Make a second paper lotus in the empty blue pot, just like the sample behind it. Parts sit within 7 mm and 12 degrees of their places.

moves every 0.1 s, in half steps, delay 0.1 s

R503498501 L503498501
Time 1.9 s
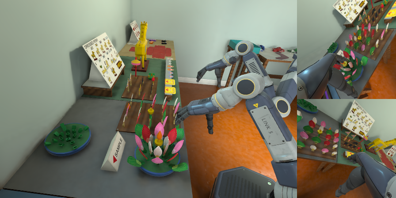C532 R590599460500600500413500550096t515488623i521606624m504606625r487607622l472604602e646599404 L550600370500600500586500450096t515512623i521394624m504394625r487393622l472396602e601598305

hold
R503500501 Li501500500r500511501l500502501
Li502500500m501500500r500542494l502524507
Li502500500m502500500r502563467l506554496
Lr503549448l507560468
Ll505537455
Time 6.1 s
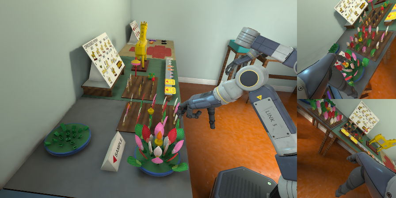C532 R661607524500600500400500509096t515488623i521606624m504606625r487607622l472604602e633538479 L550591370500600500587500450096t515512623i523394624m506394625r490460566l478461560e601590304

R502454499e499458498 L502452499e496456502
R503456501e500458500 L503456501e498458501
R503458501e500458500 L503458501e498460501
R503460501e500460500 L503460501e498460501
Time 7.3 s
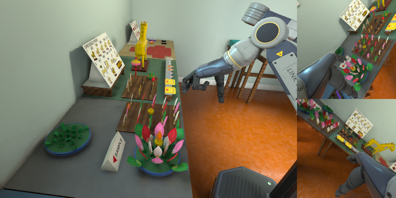C532 R661583524500600500400500509096t515488623i521606624m504606625r487607622l472604602e633513479 L550567370500600500586500450096t515512623i523394624m506394625r490460566l478461560e602565305

L502498499
R502496499
hold
hold
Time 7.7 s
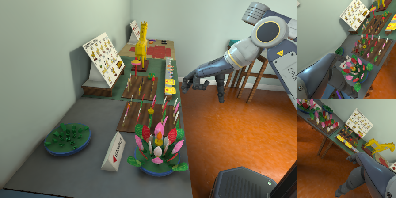C532 R661582524500600500400500509096t515488623i521606624m504606625r487607622l472604602e633513479 L550567370500600500586500450096t515512623i523394624m506394625r490460566l478461560e602565305

B502502499
B508506496
B517512493
B525517489
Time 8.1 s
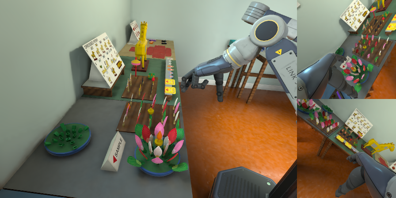C532 R659582524499600500401499510096t515488623i521606624m504606625r487607622l472604602e630513479 L547566372500600500586500449096t515512623i523394624m506394625r490460566l478461560e596565305

B532523486
B539527483
B544531481
B549534479
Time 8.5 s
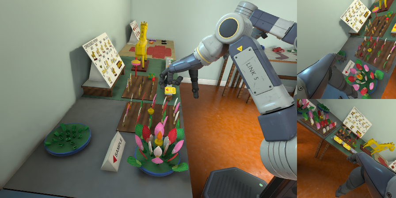C532 R645582524500600500401500515096t515488623i521606624m504606625r487607622l472604602e614513481 L525566377500600500583500445096t515512623i523394624m506394625r490460566l478461560e572565308

B552536477
B554537476
B555537476
B554537477
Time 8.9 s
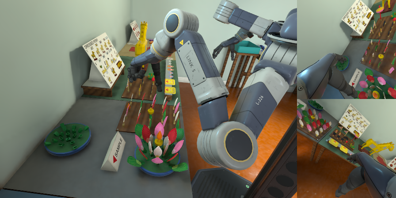C532 R623582525500600500403500523096t515488623i521606624m504606625r487607622l472604602e592513484 L491567389500600500578500438096t515512623i523394624m506394625r490460566l478461560e537565315

B552536477
B549535478
B545532480
B540528483
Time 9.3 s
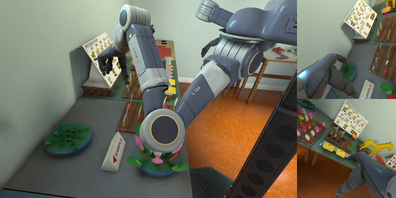C532 R606582527500600500404500529096t515488623i521606624m504606625r487607622l472604602e572513489 L465567400501600500574500433096t515512623i523394624m506394625r490460566l478461560e506565324

B534523486
B526518489
B518513491
B510508495
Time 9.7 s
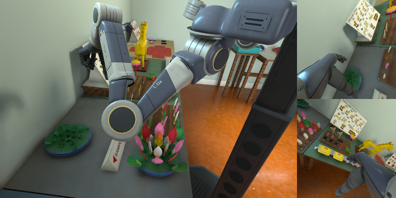C532 R598582529500600500405500532096t515488623i521606624m504606625r487607622l472604602e561513492 L454567406501600500572499431096t515512623i523394624m506394625r490460566l478461560e489565329

hold
hold
hold
hold
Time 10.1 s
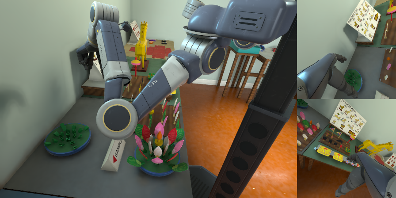C532 R598582528500600500405500532096t515488623i521606624m504606625r487607622l472604602e560513492 L454566405500600500572500431096t515512623i523394624m506394625r490460566l478461560e488565330

hold
hold
hold
hold
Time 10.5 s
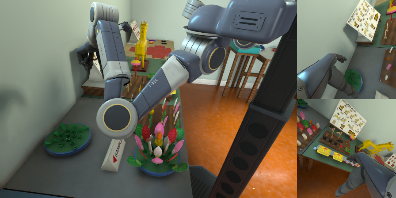C532 R597582528500600500405500532096t515488623i521606624m504606625r487607622l472604602e560513492 L453566406500600500572500431096t515512623i523394624m506394625r490460566l478461560e487565330

hold
L497496499
L482492500502496504500e495508512
L461482503505492509500e490514528
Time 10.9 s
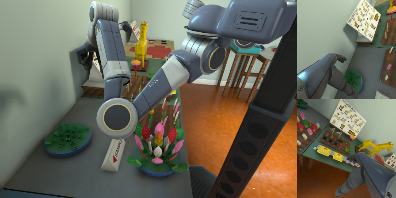C532 R597582528500600500405500532096t515488623i521606624m504606625r487607622l472604602e560513492 L450565406498600501573502432096t515512623i523394624m506394625r490460566l478461560e487565331

L441476500506490511500e486520542
L425476495506486511500e483524552
R502500499 L415482489506480508500e483530566
L411498482505478504500e488534575
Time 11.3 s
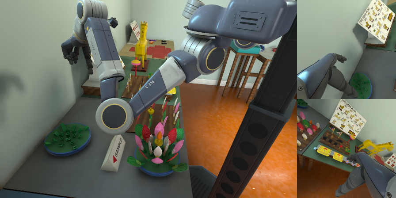C532 R597582528500600500405500532096t515488623i521606624m504606625r487607622l472604602e560513492 L434561405492600505580509440096t515512623i523394624m506394625r490460566l478461560e483570342

L414522475501476497500e492536583
L424548472496476488500e499536587
L441576475490478481500e506534588
L464598479486484474500e513534584
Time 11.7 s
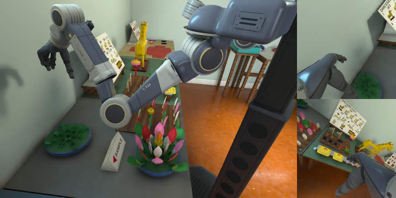C532 R597582528500600500405500532096t515488623i521606624m504606625r487607622l472604602e560513492 L417574399504600500590497456096t515512623i523394624m506394625r490460566l478461560e483578360

L486612482484488470500e520532576
L504614486483492468500e524528567
L519606492482498471500e523522556
L525588496484502474500e519518544
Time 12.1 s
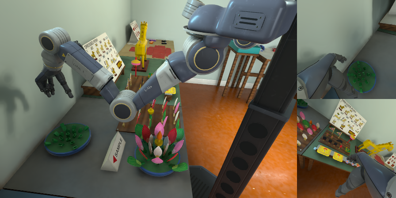C532 R597582528500600500405500532096t515488623i521606624m504606625r487607622l472604602e560513492 L418596397525596491588473461096t515512623i523394624m506394625r490460566l478461560e488584375

L523562497488502482500e514512531
L515536499493500488500e508506519
L508514498
hold
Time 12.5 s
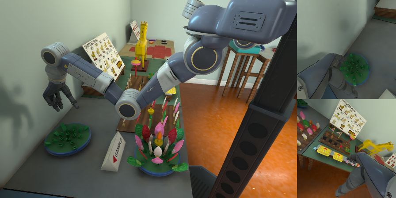C532 R597582528500600500405500532096t515488623i521606624m504606625r487607622l472604602e560513492 L422605396535593485585462462096t515512623i523394624m506394625r490460566l478461560e490586379

L502496499
hold
hold
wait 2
L504496498
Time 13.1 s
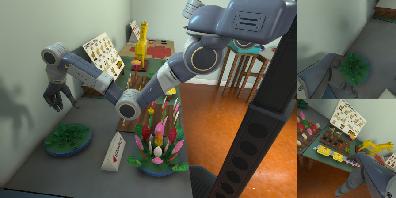C532 R597582528500600500405500532096t515488623i521606624m504606625r487607622l472604602e560513492 L422605396535593485585462463096t515512623i523394624m506394625r490460566l478461560e490586379

hold
hold
hold
L492512502
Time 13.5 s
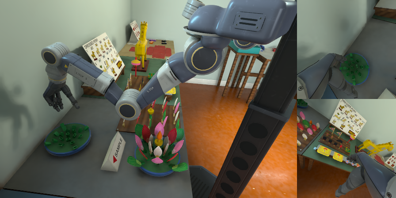C532 R597582528500600500405500532096t515488623i521606624m504606625r487607622l472604602e560513492 L422605396534593485585462463096t515512623i523394624m506394625r490460566l478461560e490586379

L480528504
L463548506
L447566510
L439574512501502502500
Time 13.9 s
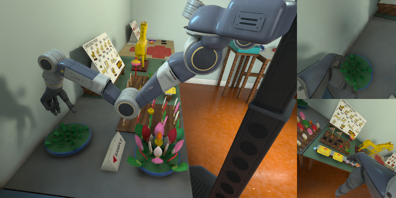C532 R597582528500600500405500532096t515488623i521606624m504606625r487607622l472604602e560513492 L412617398535592485584462462096t515512623i523394624m506394625r490460566l478461560e488584379

L440572511
L454550507
L468528503
L485510501
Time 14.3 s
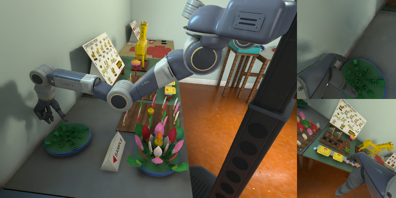C532 R597582528500600500405500532096t515488623i521606624m504606625r487607622l472604602e560513492 L403627400535592485584462462096t515512623i523394624m506394625r490460566l478461560e482576380

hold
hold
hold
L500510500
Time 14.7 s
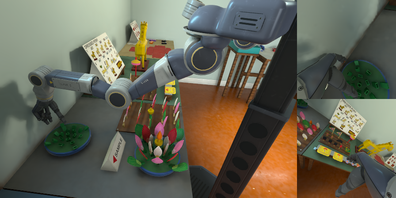C532 R597582528500600500405500532096t515488623i521606624m504606625r487607622l472604602e560513492 L402628400534593485585463462096t515512623i523394624m506394625r490460566l478461560e482576380

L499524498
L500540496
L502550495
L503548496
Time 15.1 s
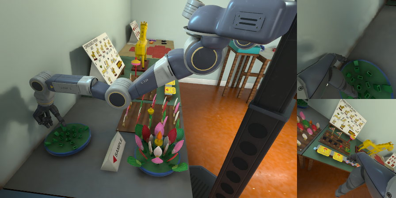C532 R597582528500600500405500532096t515488623i521606624m504606625r487607622l472604602e560513492 L402636399534593485584463462096t515512623i523394624m506394625r490460566l478461560e481576380

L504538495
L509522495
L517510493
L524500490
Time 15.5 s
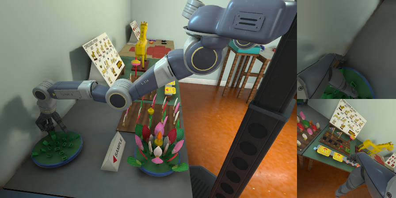C532 R597582528500600500405500532096t515488623i521606624m504606625r487607622l472604602e560513492 L403642398534593485584463462096t515512623i523394624m506394625r490460566l478461560e483578380

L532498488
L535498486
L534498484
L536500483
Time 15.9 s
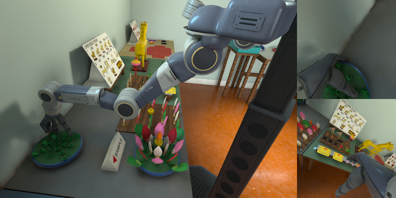C532 R597582528500600500405500532096t515488623i521606624m504606625r487607622l472604602e560513492 L410641395533593485585464461096t515512623i523394624m506387624r490460566l478461560e490586378

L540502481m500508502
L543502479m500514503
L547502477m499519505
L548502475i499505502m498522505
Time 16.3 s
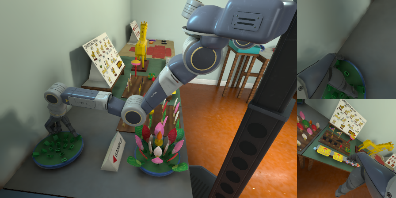C532 R597582529500600500405500532096t515488623i521606624m504606625r487607622l472604602e560513492 L416641393532594486585465460096t515512623i524391623m508380621r490460566l478461560e497593376

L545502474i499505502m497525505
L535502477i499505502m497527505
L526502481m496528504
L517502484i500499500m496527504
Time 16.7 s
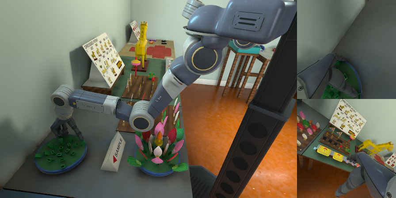C532 R597582529500600500405500532096t515488623i521606624m504606625r487607622l472604602e560513492 L423642390533593486584464460096t515512623i524397625m509388624r490460566l478461560e503597375

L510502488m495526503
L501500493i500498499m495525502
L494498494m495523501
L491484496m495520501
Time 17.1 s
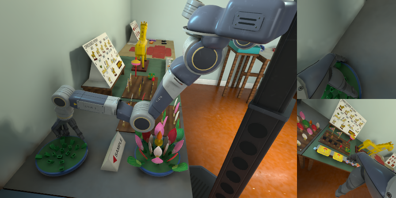C532 R597582529500600500405500532096t515488623i521606624m504606625r487607622l472604602e560513492 L423642390534593486584463460096t515512623i523398625m508398626r490460566l478461560e502596375

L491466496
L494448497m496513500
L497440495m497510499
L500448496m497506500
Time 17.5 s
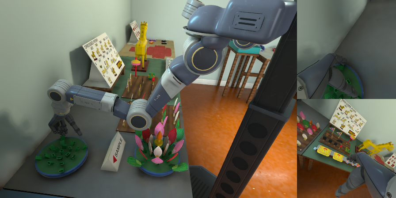C532 R597582528500600500405500532096t515488623i521606624m504606625r487607622l472604602e560513492 L422632390535593485584462461095t515512623i523399626m504405627r490460566l478461560e499594375

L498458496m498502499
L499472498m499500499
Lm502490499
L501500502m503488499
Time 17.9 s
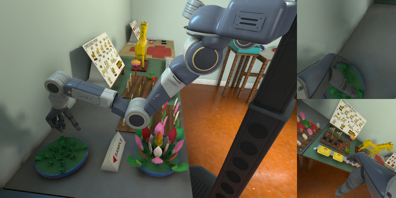C532 R597582528500600500405500532096t515488623i521606624m504606625r487607622l472604602e560513492 L421628390534593485585463462096t515512623i523399626m504401626r490460566l478461560e498593376

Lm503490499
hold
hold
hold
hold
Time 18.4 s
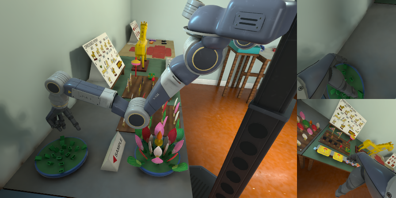C532 R597582528500600500405500532096t515488623i521606624m504606625r487607622l472604602e560513492 L421628390534593485584463462096t515512623i523399626m506394625r490460566l478461560e498593376

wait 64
R502490499e500492500 L502490499e499488498
R502474499e500474500 L502474499e499472498
R502460499e499462498 L502458499e498460501
R504452498e499458498 L504450498e496456502
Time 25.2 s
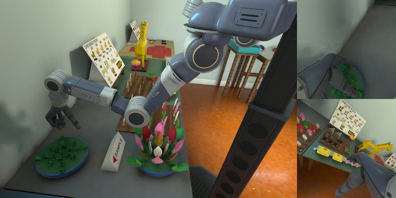C532 R597577528500600500405500532096t515488623i521606624m504606625r487607622l472604602e560508492 L421623390534593485584463462096t515512623i523399626m506394625r490460566l478461560e497588375

R502452499e499456498 L502450499e496456502
R502460499e499460498 L502458499e498458501
R502472499e499468503 L502472499e500464500
hold
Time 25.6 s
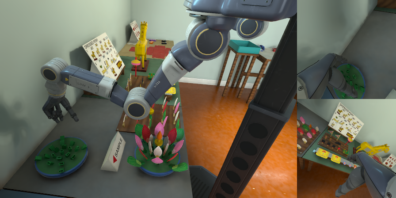C532 R597568528500600500405500532096t515488623i521606624m504606625r487607622l472604602e560499492 L421614390534593485585463462096t515512623i523399626m506394625r490460566l478461560e497579376

hold
hold
hold
hold
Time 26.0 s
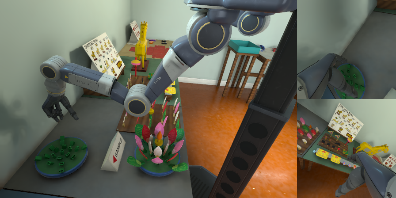C532 R597568528500600500405500532096t515488623i521606624m504606625r487607622l472604602e560499492 L421614390534593485584463462096t515512623i523399626m506394625r490460566l478461560e498579375

hold
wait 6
L496502488499504503500
L489508474498512508500
L478518455499520514500
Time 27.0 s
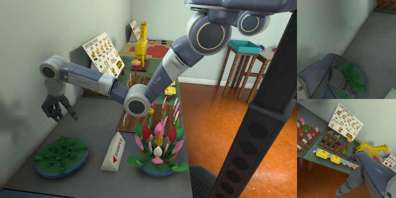C532 R597568529500600500405500532096t515488623i521606624m504606625r487607622l472604602e560499492 L420615387531594483584465458096t515512623i523399626m506394625r490460566l478461560e498579374

L467528438497528520500
L462534429499532523500
L462536425501532527500
L463538422502530529500
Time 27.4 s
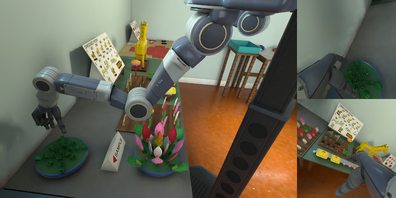C532 R597568528500600500405500532096t515488623i521606624m504606625r487607622l472604602e560499492 L412621375514597478578476442096t515512623i523399626m506394625r490460566l478461560e499580368

L464540424502526529500
L468540427503522530500
L472536431504518529500
L481528447502514521500
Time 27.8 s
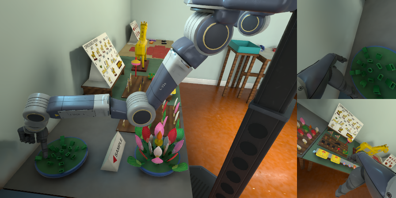C532 R597568528500600500405500532096t515488623i521606624m504606625r487607622l472604602e560499492 L402632357486597480569495427096t515512623i523399626m506394625r490460566l478461560e500580362

L488516465500508513500
L496506484
hold
L503496501501500502500
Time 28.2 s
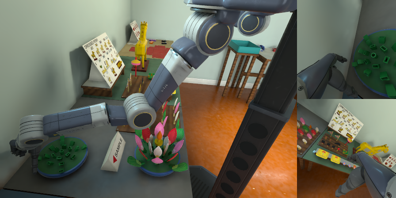C532 R597568528500600500405500532096t515488623i521606624m504606625r487607622l472604602e560499492 L400634352480596481566499425096t515512623i523399626m506394625r490460566l478461560e499579360

hold
hold
hold
hold
hold
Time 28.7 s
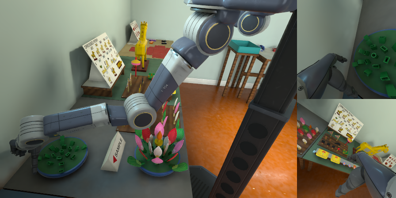C532 R597568528500600500405500532096t515488623i521606624m504606625r487607622l472604602e560499492 L400634352479596482566500425096t515512623i523399626m506394625r490460566l478461560e499579360

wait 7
L501510502
L499526503500502500500
L497540504
L497546504500502500500
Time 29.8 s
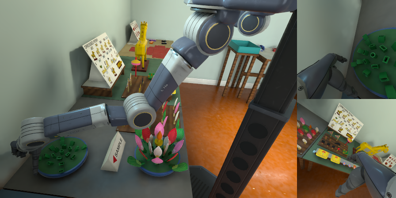C532 R597568528500600500405500532096t515488623i521606624m504606625r487607622l472604602e560499492 L399638352479596482565500424096t515512623i523399626m506394625r490460566l478461560e498578360

L500540504
L505528504
L511512508
L518502513502498499500
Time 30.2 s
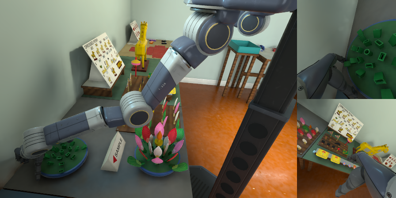C532 R597568528500600500405500532096t515488623i521606624m504606625r487607622l472604602e560499492 L400646354479596482565500424096t515512623i522398626m506394625r490460566l478461560e497578360

L524500515504496495500i501495498
L527502517507494492500i503494498
L534502521508492489500
L539504522510492488500t505500500i504496498
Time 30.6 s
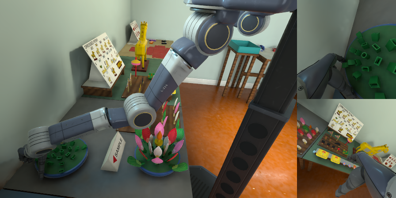C532 R597568528500600500405500532096t515488623i521606624m504606625r487607622l472604602e559499492 L402646355483597484569501428096t510512622i520395624m506394625r490460566l478461560e501581361

L543504525511492487500t508500501
L546504527511492487500t512501501
L546506527511492487500t514500501i506500500
L544506527511490487500t517499501i506500500
